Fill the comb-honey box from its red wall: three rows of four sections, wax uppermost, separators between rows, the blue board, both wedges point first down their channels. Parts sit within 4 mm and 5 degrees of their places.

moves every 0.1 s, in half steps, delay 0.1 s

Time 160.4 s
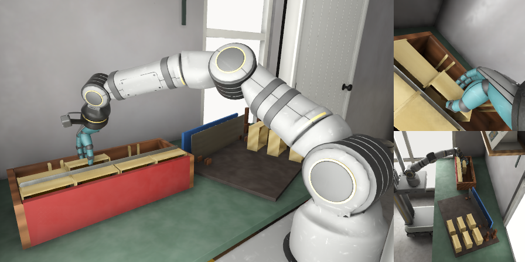C518 R421573415504599490437510577039t513514605i520565606m505564605e513510381

hold
R503500499498500499500
hold
hold
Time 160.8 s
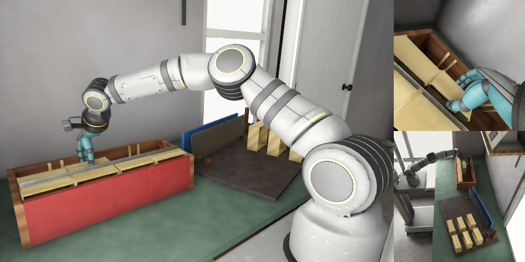C518 R421575415504599490437510577039t513514605i520565606m505564605e513510381

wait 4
R503498502
hold
hold
hold
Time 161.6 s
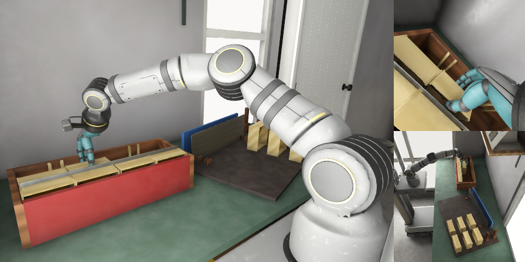C518 R421575415504599490437511577039t513514605i520565606m505564605e513510381

hold
Rt500503500i500498500m500498500
Rt501500500i500499500m500499500
Rt500499500i500501500m500501500
Rt500499500i500502500m500502500
Rt500498500i500503500m500503500
Ri500503500
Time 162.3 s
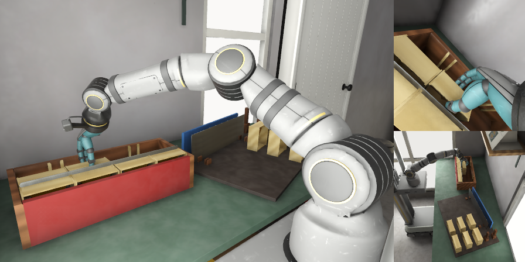C518 R422575415504599490437511577041t513512605i520566606m506565606e513510381

Rt500498500i500501500
hold
hold
R502498501497500498500
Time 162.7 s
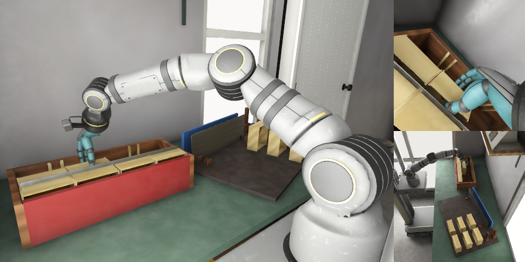C518 R422575415504599489437511577045t513510605i520568606m506568606e513510381

R502498501495500497500
R499498502492500494500
R499496502492500494500
R499494504493500496500
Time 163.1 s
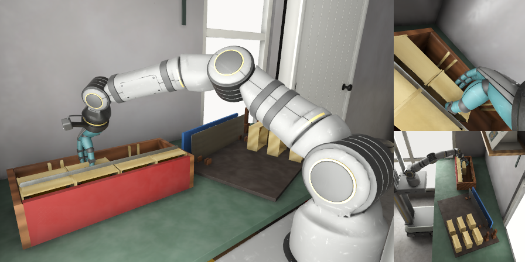C518 R421575415506599487438514577045t513510605i520568606m506568606e511512381

R501492503495500497500t500501500
R501486503
R502480501
R502474501
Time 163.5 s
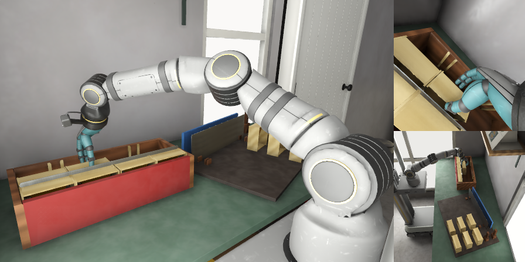C518 R421574415508598484438517576045t513510605i520568606m506568606e511513381

R507470504
R514466512500498500500e514490507
R534472525502496501500e532482517
R556480543503494502500e553472526
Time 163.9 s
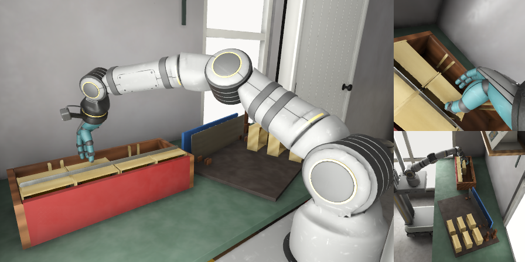C518 R422570415508598484438517576045t513510605i520568606m506568606e511512381

R581490562505494503500e574464530
R604494578505492503500
R619498588505492503500
R626498592505490503500
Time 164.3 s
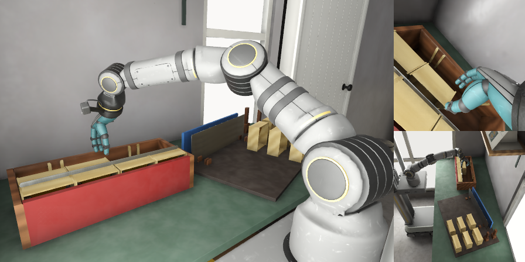C518 R431568423507599487435515575045t513510605i520568606m506568606e521507385

R627500594507490504500
R628500596507490504500e601486525
R628500596507490504500
R628498596507490504500
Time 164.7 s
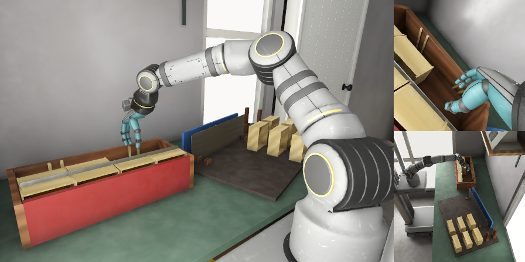C518 R450568437506599490431511572045t513510605i520568606m506568606e536502389

R628498596507488504500
R629498595507488504500
R628500596507490504500
R628500596507490504500e582538522
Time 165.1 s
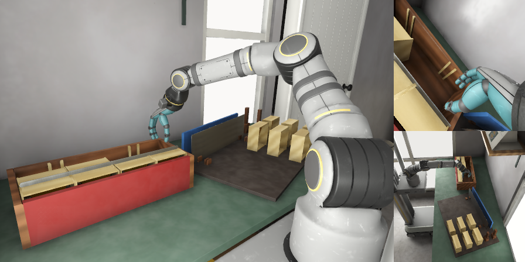C518 R469568452504600494427507568045t513510605i520568606m506568606e550503392

R628500596507490504500e578546521
R628500596507490504500e570554521
R626500595507490504500e559556520
R624500591505490503500e547558520
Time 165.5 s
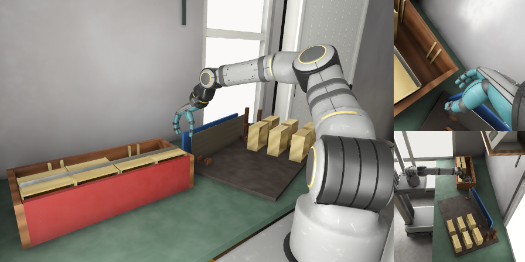C518 R488568466502600497423503564045t513510605i520568606m506568606e561509396

R611500582505492503500
R592500567505492503500
R564500548
R537500527
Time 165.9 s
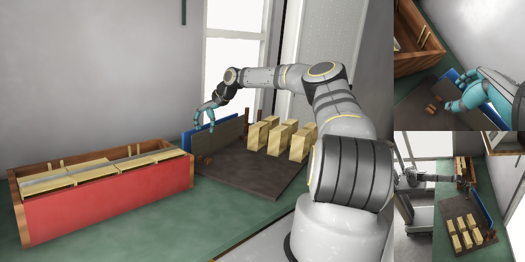C518 R505568479499600500420500560045t513510605i520568606m506568606e567517398

R518500512
R507500504
hold
hold
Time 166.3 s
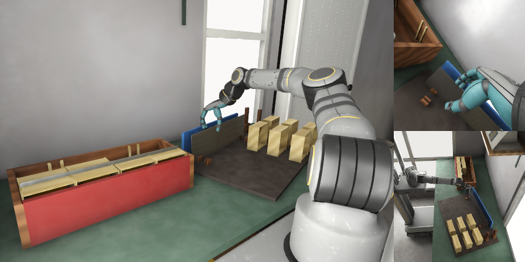C518 R510568483499600501419499559045t513510605i520568606m506568606e568520399

hold
hold
hold
R496500499
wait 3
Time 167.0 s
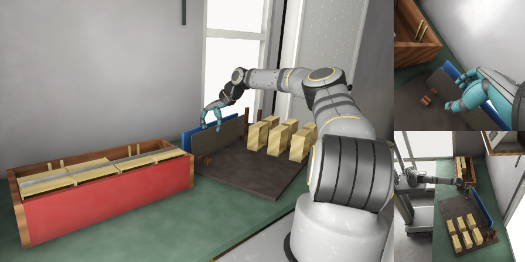C518 R509568483499600501419499559045t513510605i520568606m506568606e568520399

hold
B500497500
B500489500
B500476500
B500463501
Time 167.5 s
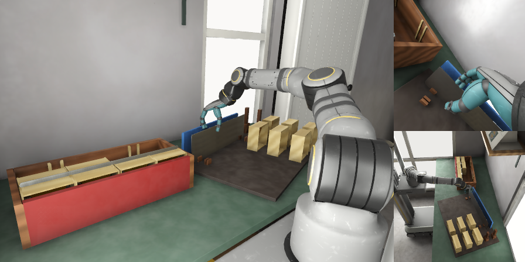C518 R510568483499600501419499559045t513510605i520568606m506568606e569520400

B499451501
B499442501
B499436501
B500432501
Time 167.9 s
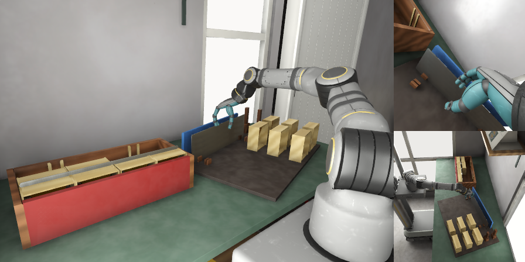C518 R524568494499600501419499559045t513510605i520568606m506568606e583520411

B500431501
B500433502
B499437502
B499444501
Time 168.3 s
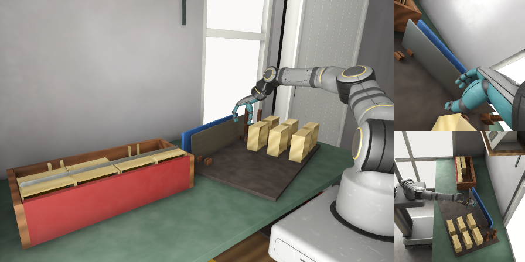C518 R548568514499600501419499558045t513510605i520568606m506568606e610520433

B500453500
B500465501
B500477501
hold
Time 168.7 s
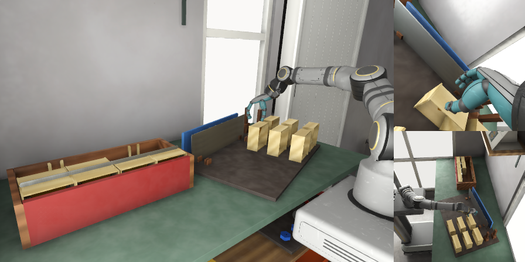C518 R561568524499600501419499558045t513510605i520568606m506568606e620520441

hold
hold
hold
hold
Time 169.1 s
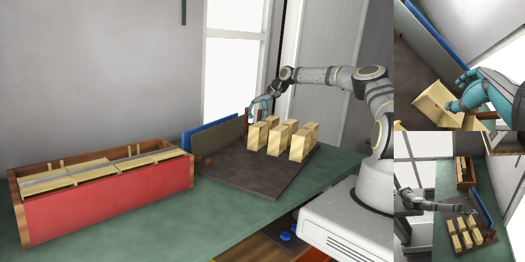C518 R562568525499600501419499558045t513510605i520568606m506568606e622520442

hold
hold
R511516502500502500500t499497500i500503500m500503500
R518532505t499496500i500505500m500505500
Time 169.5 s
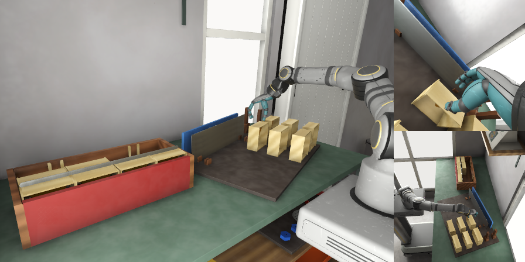C518 R563568525499600501419499558045t513510605i520568606m506568606e622520442

R518544505
R512544503
R506532502
hold
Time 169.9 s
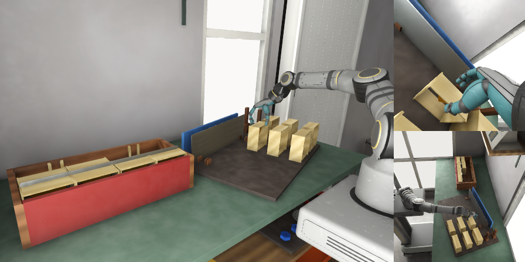C518 R565574526499600501419499559053t513507605i520572606m506572606e624522443

hold
R500502500
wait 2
Rt500502500i500495500m500495500
Rt500508500i500491500
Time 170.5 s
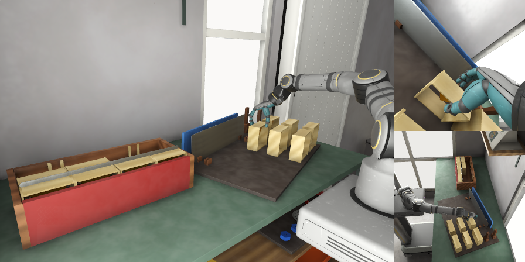C518 R565576526499600501419499559053t512507605i520573606m506572606e624523443

Rt500509500i500496500m500495500
Rt500503500i500495500m500494500
Rt500503500
Rt500502499i500498499m500499499
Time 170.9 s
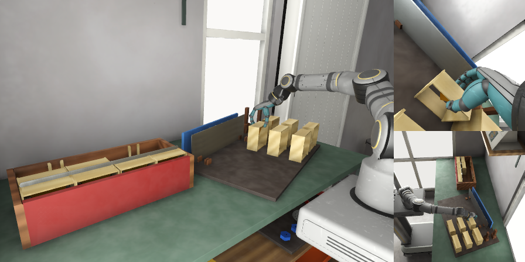C518 R565576526499600501419499559041t512513605i520566606m506566606e624523443

Rt501508498i499498499m500499499
hold
Ri500496500m500497500
Ri500495500m500496499
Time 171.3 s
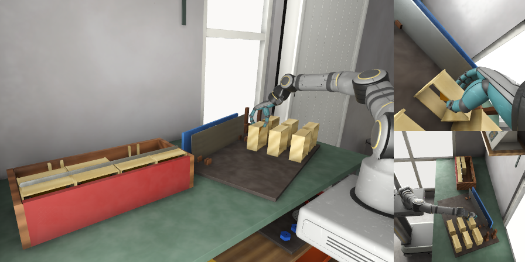C518 R565576526499600501419499559039t513514604i520566605m506566605e624523443

R500484500
R500458500
R497424498
R493390496500502500500
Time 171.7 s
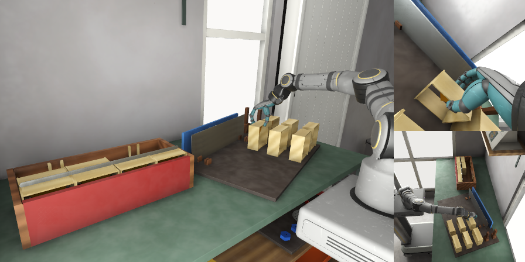C518 R565574526499600501419499559038t513514604i520565605m506565605e624522443

R483372486
R469368474
R448382455500504500500e480442477
R426404438500506500500e484440470
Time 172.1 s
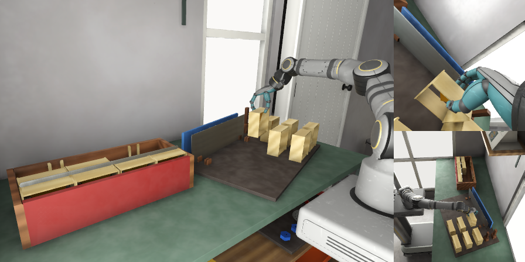C518 R564557525499600501420499560038t513514604i520565605m506565605e621515441

R406432422500508500500e485438465
R392458410500508500500e480438465
R385478403498508499500e474440463
R381492400498508499500e467446463
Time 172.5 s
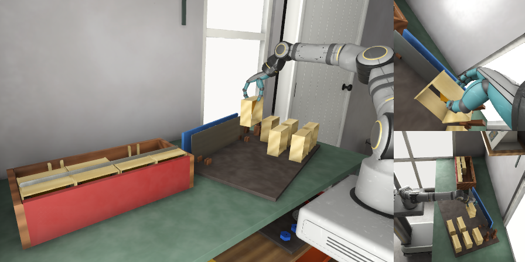C518 R551545514499600501422499562038t513514604i520565605m506565605e619506436

R380498399498510499500e456450465
R380500399500510500500
R381500398499510502500
R380498399499508502500
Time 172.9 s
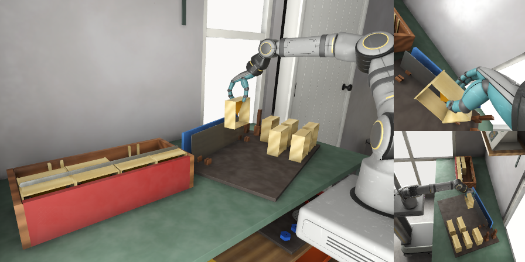C518 R534544499500600501425500566038t513514604i520565605m506565605e613498431

R380500399499508502500
R380500399500508500500t499507500m500498500
R380500399500510500500e423488474
R380498399500510500500e421496478
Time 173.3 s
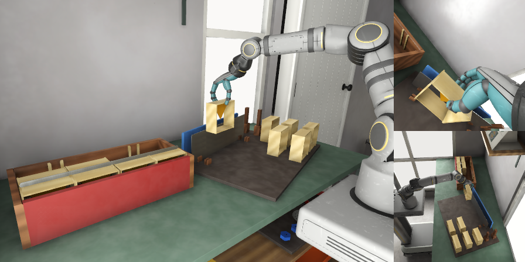C518 R515544484500600500428500569039t513514604i520565605m506565605e602493426

R380498399500510500500e419506481
R380498399500508500500e414512481
R381498400500508500500e408520479
R383498399500510500500t502507499m499497499e403526475
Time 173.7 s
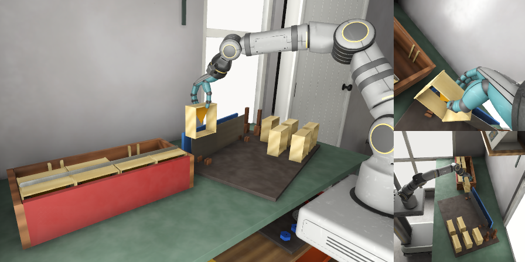C518 R497544469500600500432500573039t511514605i520565605m506565605e590493423

R383498402500510500500e398534472
R386500404500510500500e397542467
R397500413e404546464
R417500427502506501500e417542466
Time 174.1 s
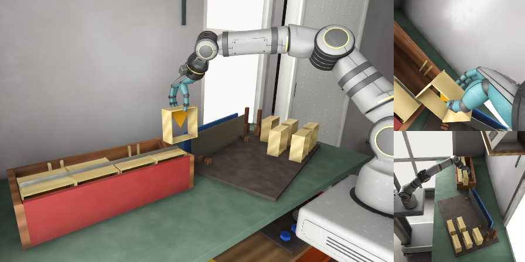C518 R480544454500600500435500576038t513514605i520565605m505565605e575497419

R441500448
R467500470
hold
hold
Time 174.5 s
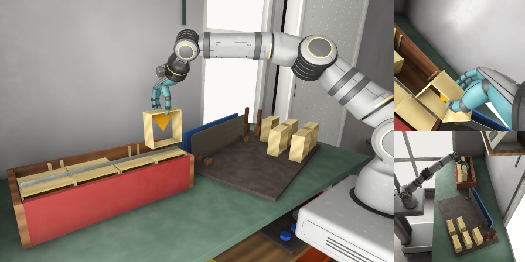C518 R468544445500600500437500578038t513514605i520565605m505565605e565503414

R500498500
hold
hold
B501504500
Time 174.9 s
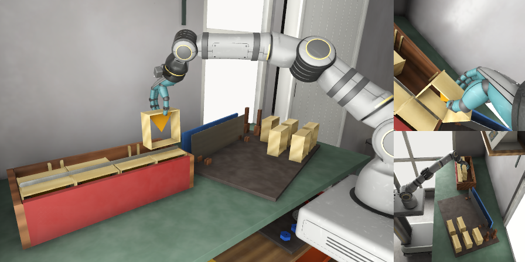C518 R468544444500600501437499578038t513514605i520565605m505565605e564503414

B502516499
B504533498
Rt499507499m501497500 B506547497
B507552497
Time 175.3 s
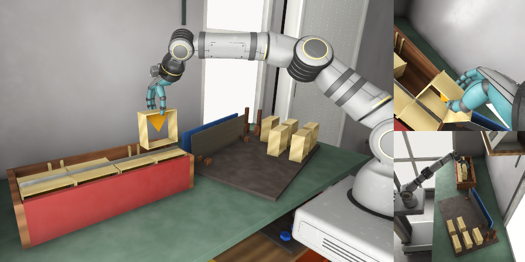C518 R464544442500600500438499578038t513514605i520565605m505565605e559503411

R498500499 B506548498
B505537498
B503520499
hold
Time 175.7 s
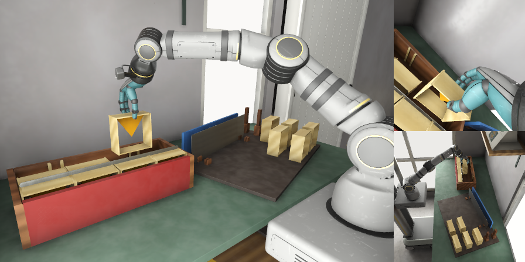C518 R446544432500600501438500579038t511514605i520565605m506565605e543503401

Rt502507499
hold
hold
hold
